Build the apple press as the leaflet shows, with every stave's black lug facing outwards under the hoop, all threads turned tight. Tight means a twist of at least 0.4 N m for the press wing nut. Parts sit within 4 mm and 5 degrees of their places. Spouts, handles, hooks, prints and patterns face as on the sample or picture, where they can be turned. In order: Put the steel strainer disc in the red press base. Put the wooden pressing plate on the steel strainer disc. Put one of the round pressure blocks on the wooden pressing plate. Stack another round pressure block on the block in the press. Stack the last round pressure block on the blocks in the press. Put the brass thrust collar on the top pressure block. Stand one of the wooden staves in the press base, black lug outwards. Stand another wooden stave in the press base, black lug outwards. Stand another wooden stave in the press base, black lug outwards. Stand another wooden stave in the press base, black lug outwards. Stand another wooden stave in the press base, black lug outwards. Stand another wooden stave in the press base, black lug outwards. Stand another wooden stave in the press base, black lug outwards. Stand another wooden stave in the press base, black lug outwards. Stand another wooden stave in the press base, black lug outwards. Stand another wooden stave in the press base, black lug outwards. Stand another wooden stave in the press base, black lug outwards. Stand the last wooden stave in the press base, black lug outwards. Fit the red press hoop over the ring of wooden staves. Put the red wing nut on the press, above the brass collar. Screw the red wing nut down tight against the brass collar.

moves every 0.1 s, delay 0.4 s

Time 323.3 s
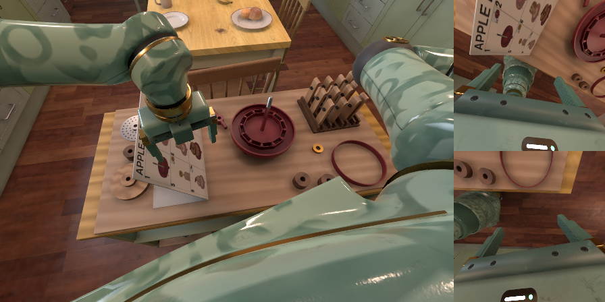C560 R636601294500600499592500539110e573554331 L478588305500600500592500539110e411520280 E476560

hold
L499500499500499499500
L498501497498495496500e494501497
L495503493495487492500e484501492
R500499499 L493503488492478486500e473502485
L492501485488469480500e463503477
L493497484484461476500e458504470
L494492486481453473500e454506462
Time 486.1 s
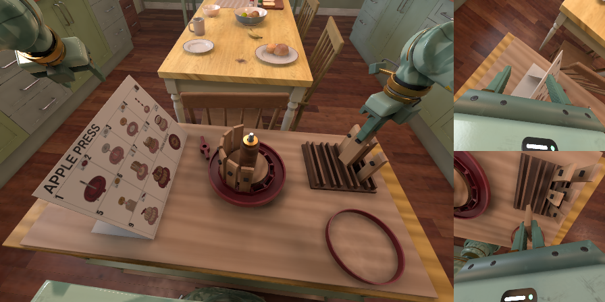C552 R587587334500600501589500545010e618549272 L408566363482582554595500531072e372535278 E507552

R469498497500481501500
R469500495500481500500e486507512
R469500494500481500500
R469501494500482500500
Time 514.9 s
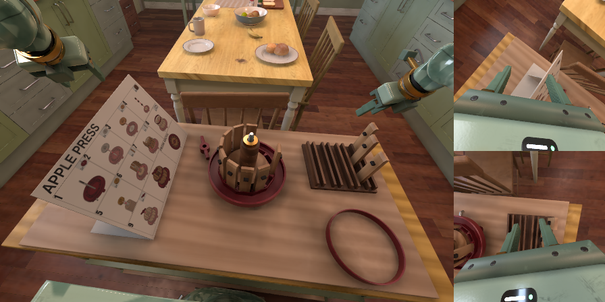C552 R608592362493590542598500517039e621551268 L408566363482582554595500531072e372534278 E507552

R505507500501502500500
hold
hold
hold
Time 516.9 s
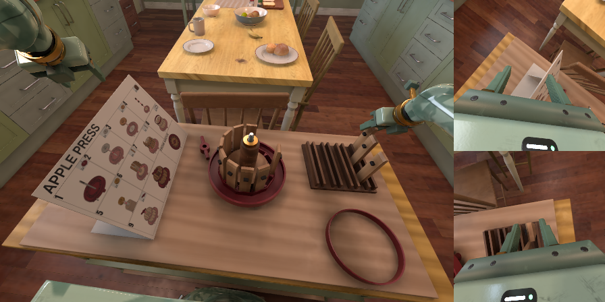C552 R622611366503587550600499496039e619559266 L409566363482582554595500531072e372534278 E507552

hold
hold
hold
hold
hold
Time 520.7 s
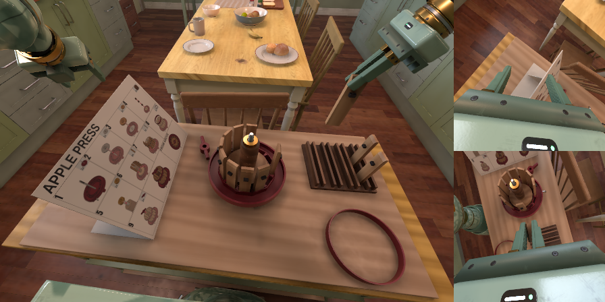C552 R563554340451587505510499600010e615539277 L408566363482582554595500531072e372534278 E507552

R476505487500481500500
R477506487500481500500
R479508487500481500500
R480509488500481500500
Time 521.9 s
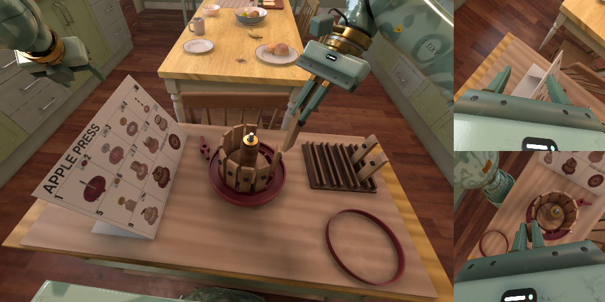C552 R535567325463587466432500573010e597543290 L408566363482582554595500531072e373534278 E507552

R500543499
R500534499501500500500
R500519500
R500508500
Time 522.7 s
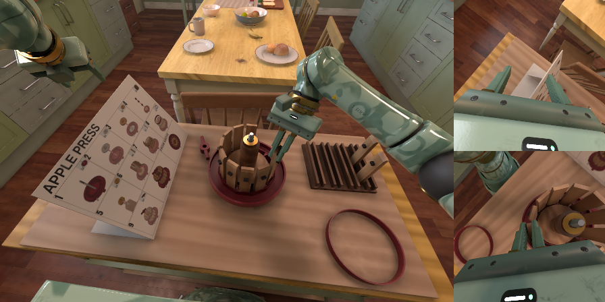C552 R531596323469587461422500563010e592562288 L409566363482582554595500531072e373534278 E507552

R501508500500499499500
R501511500
R500511500500499499500
R500512499
R500512499
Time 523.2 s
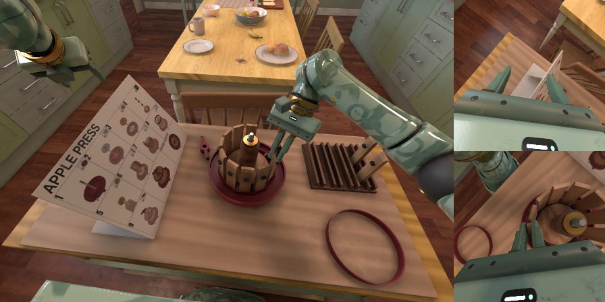C552 R531598323469587461422500562010e591563288 L408566363482582554595500531072e372534278 E507552

R500512500
R500509500
R500505499
hold
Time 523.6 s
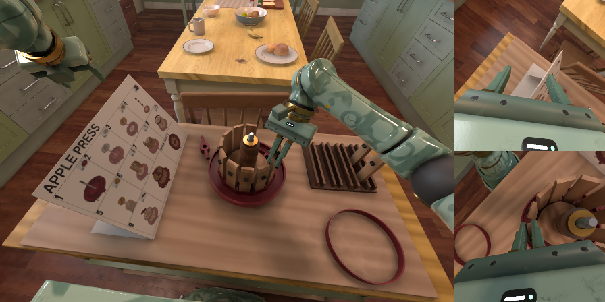C552 R531602323470587460421501562010e590565287 L409566363482582554595500531072e373534278 E507552

hold
R500500500500500500519
hold
hold
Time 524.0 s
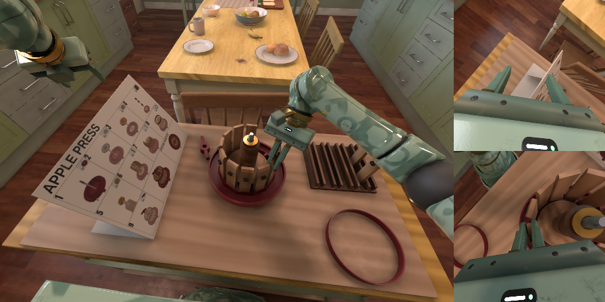C552 R531605323470587461421501562010e590568286 L409566363482582554595500531072e373534278 E507552

R500500499
R500496499
R500490500
R500483500
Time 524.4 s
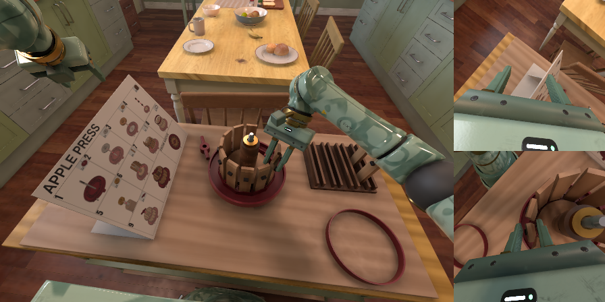C552 R531606323470587461421501562029e589568286 L409566363482582554595500531072e373534278 E507552

R501476499
R509475500501498499500
R522480502504495498500
R536485503506492496500
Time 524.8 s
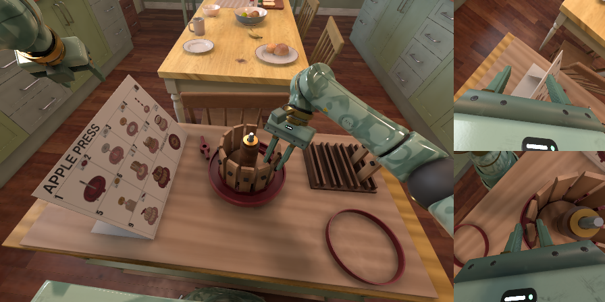C552 R531602323470587461421501562029e590565287 L409566363482582554595500531072e373534278 E507552

R549489504508489495500
R555492505509487495510e529479489
R556494506509488495500e530478486
R557496506508489496500e528484483
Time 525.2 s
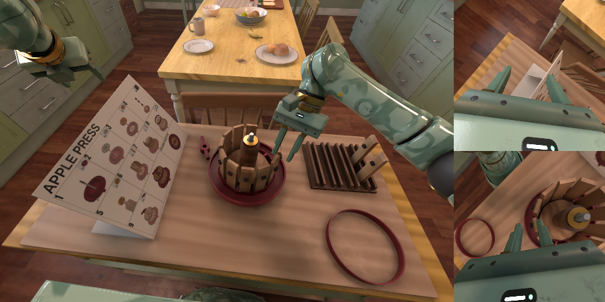C552 R540593324476590464417500556029e596558287 L409566363482582554595500531072e373534278 E507552

R557498506508489496500e526489481
R557499506509489497500e523494481
R556500506509489497500e520501479
R556502506509489497500e517508479
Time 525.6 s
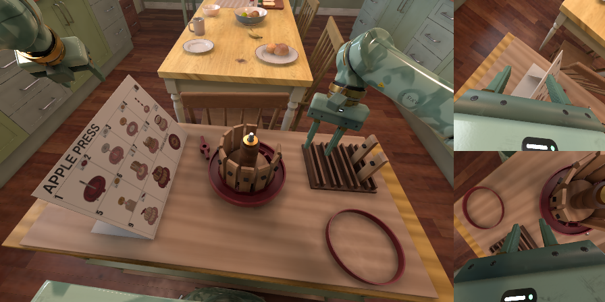C552 R560591326486595471410500543039e606551283 L408566363482582554595500531072e372534278 E507552

R556505506509489497500
R555508506510489498500
R553511506511488498500
R544516505510489498500
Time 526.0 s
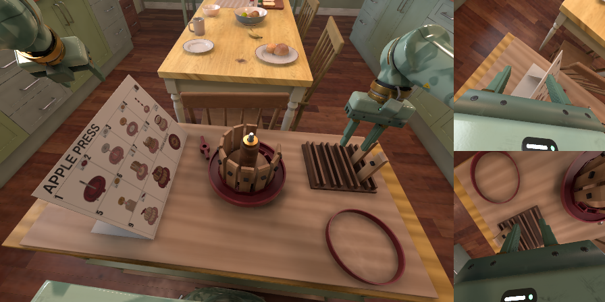C552 R588591329495598483403500525039e617550272 L408566363482582554595500531072e372534278 E507552

R531519504507492499500
R517516502504496499500
R506510501
R501504500
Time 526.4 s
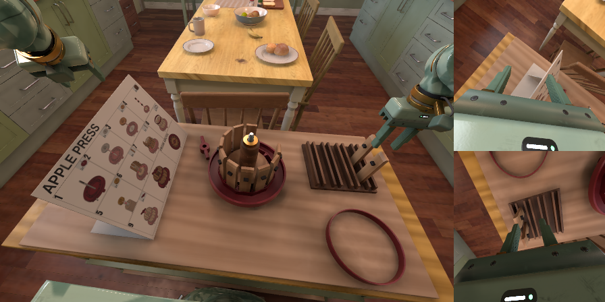C552 R609595331499600497400500509039e622557264 L408565363482582554595500531072e372534278 E507552

R499501500500500500500
hold
hold
hold
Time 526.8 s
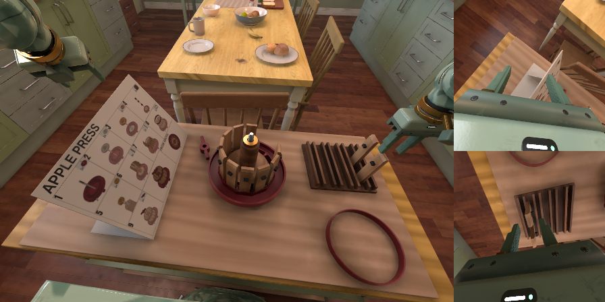C552 R614600331500600500400500505039e622560261 L408566363482582554595500531072e372534278 E507552

R500505499
R500512499500499500500
R500521499
R500526500500499499500
R500523499
R500516499
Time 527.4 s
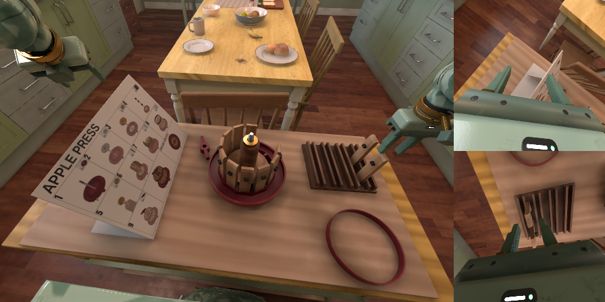C552 R614602331500600500400500505039e621562261 L408566363482582554595500531072e373534278 E507552

R500508499e496507499
hold
hold
R500500500500500499461
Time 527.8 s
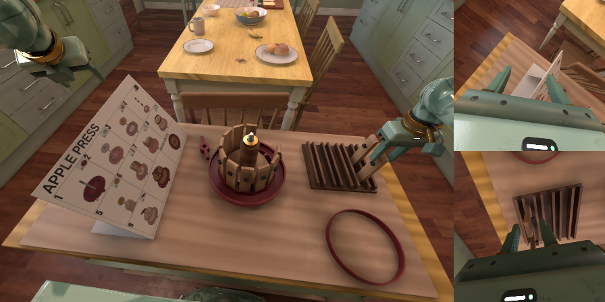C552 R614611331501600500400501504039e620566260 L408566363482582554595500531072e372534278 E507552

hold
hold
R501499499
R501498499
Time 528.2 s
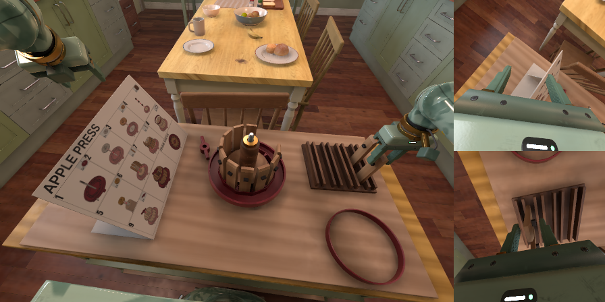C552 R614613331501600500400501504038e619568260 L408566363482582554595500531072e373534278 E507552

R500492499
R500484500
R500472500
R498462501500501500500
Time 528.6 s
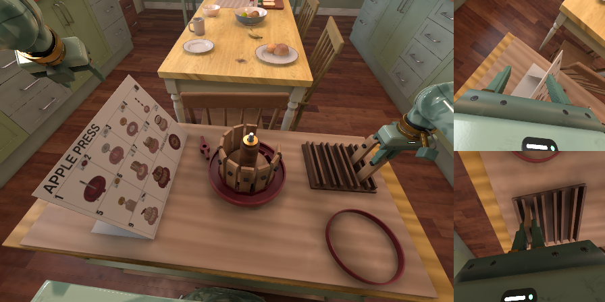C552 R614613331501600500400501504010e619568260 L409566363482582554595500531072e373534278 E507552

R492460505500506500500
R486465508500512501500
R481474511500516501500
R479482512499518500500
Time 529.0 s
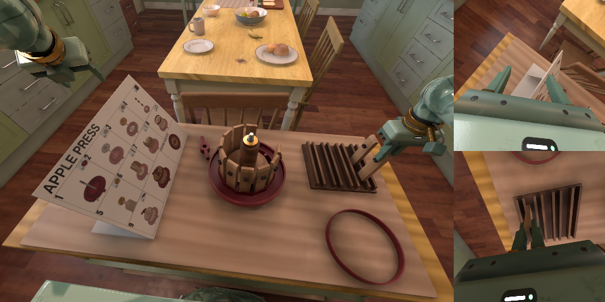C552 R614604332502600500400502504010e621562261 L408566363482582554595500531072e372534278 E507552

R478487512499520500500
R478490511500519500500
R478492511501519500500
R477492511501519500500
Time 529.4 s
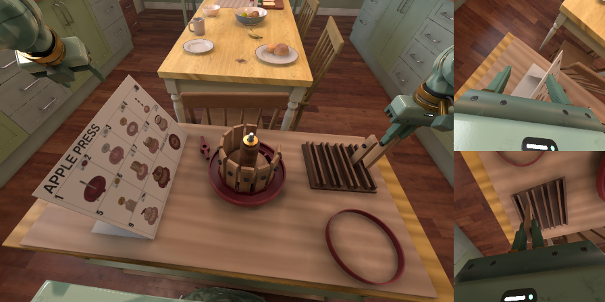C552 R608592335501600500403501522010e619555268 L409566363482582554595500531072e373534278 E507552

R476493511500519501500
R474494511500519501500
R473495511500519500500
R472496511500519500500
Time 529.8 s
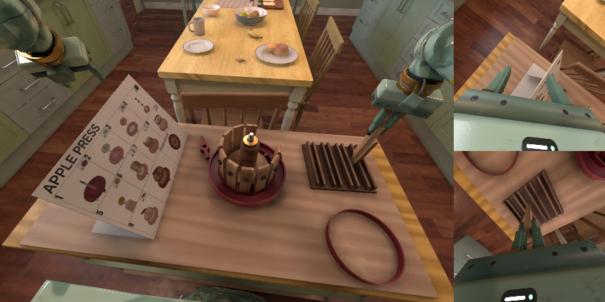C552 R600588340501600499411501546010e616552273 L409566363482582554595500531072e372534278 E507552

R472497510500520500500
R471497510500520500500
R471498509500519500500
R470499508500519500500
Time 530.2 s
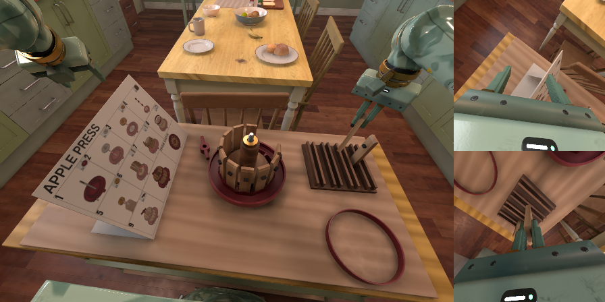C552 R587585346501600499430501572010e610547281 L408566363482582554595500531072e372534278 E507552

R470500507500519500500
R470500507500519500500
R471501506501519500500
R471501505501519500500
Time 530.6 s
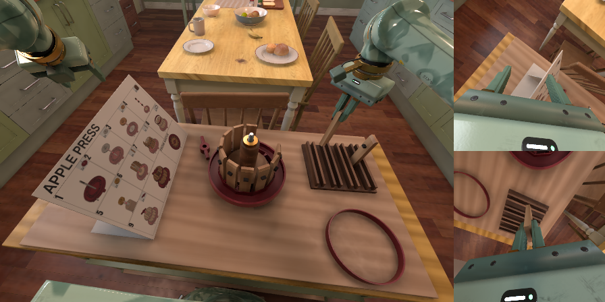C552 R575585350500600499454501589010e603545287 L409566363482582554595500531072e373534278 E507552

R472502503500519500500
R471503503500519500500
R472504502500519501500
R473504502500519501500
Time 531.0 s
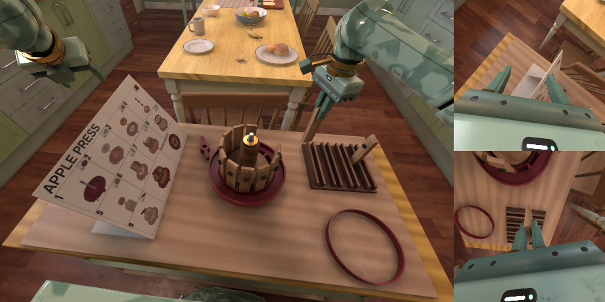C552 R562586353501600500481500598010e595543291 L409566363482582554595500531072e373534278 E507552

R476505501500519500500
R476505500500519500500
R477506500500519500500
R478507500500519500500
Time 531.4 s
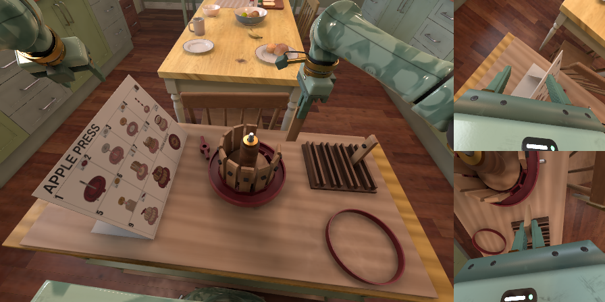C552 R550587355500600500509500600010e588542295 L409566363482582554595500531072e373534278 E507552

R478509499500520500500
R479510498500518500500
R481513498500516500500
R485515499501512500500
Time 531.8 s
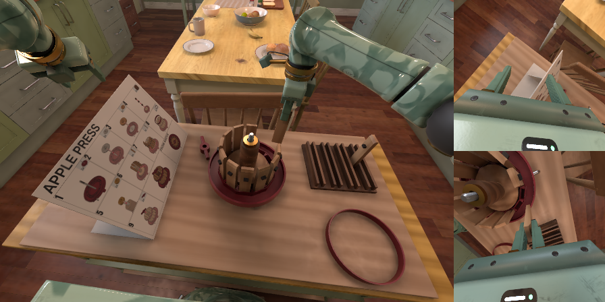C552 R540590355500600500537500593010e581541297 L409566363482582554595500531072e373534278 E507552

R491512499501507500500
R497507499500502500500
hold
hold
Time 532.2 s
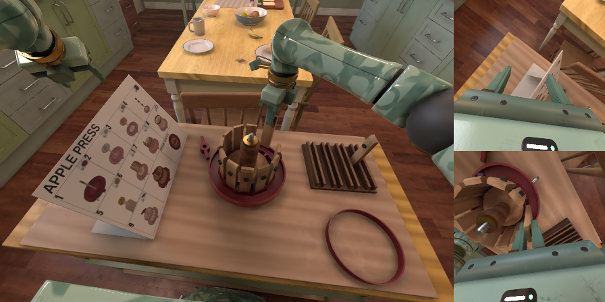C552 R532595355500600500559500580010e576543298 L409566363482582554595500531072e373534278 E507552

hold
hold
hold
hold
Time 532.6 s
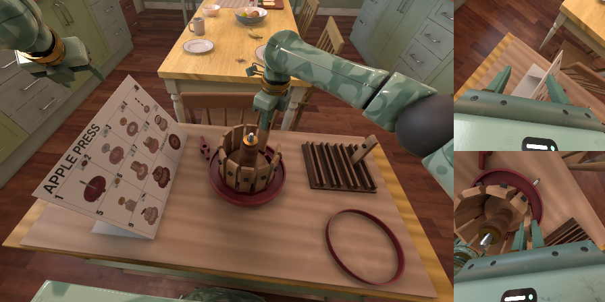C552 R530598355500600500562500578010e575544298 L409566363482582554595500531072e373534278 E507552

R501499499
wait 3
R500503500
R500507500501500499500
R500510500
R500512499
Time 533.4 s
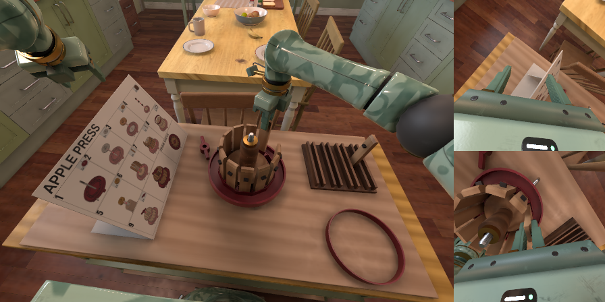C552 R530598355500600500562500578010e575544298 L408566363482582554595500531072e373534278 E507552

R500512499
R500512500
R500511500
R500509499
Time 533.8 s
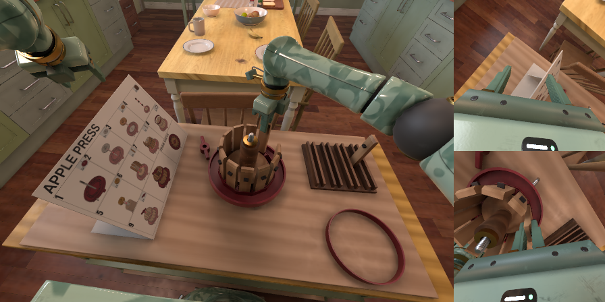C552 R530602355501600501562499578010e575545298 L409566363482582554595500531072e373534278 E507552

R500505499
hold
hold
hold
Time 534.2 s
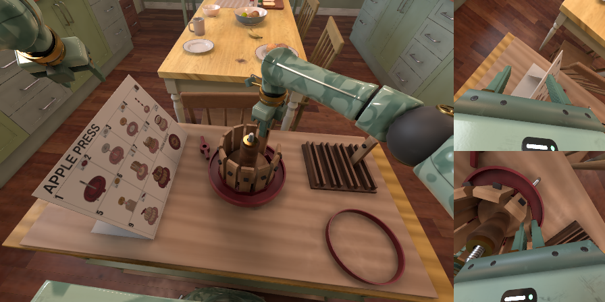C552 R530607355501600501562499578010e574549298 L409566363482582554595500531072e373534278 E507552

R501500500500499500519
hold
hold
hold
R500496499
